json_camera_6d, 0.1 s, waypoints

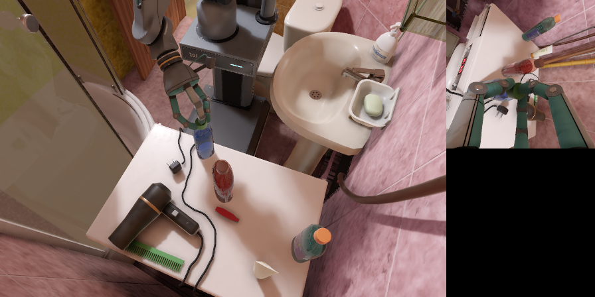R -56 -71 672, 46 87 16, -58 43 -69, 15, tips 0 -20 145, 5 3 139, -17 13 145. Camera 741, -2 -48 -88
{"arm": {"position": [-0.056, -0.071, 0.672], "rotation": [0.676, -0.225, -0.702, -0.578, 0.430, -0.694], "gripper": 0.015, "thumb": [0.000, -0.020, 0.145], "index": [0.005, 0.003, 0.139], "middle": [-0.017, 0.013, 0.145]}}

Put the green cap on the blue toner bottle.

{"arm": {"position": [-0.056, -0.069, 0.676], "rotation": [0.677, -0.224, -0.701, -0.571, 0.440, -0.693], "gripper": 0.018, "thumb": [0.001, 0.010, 0.127], "index": [-0.018, -0.007, 0.120], "middle": [0.013, -0.021, 0.112]}}
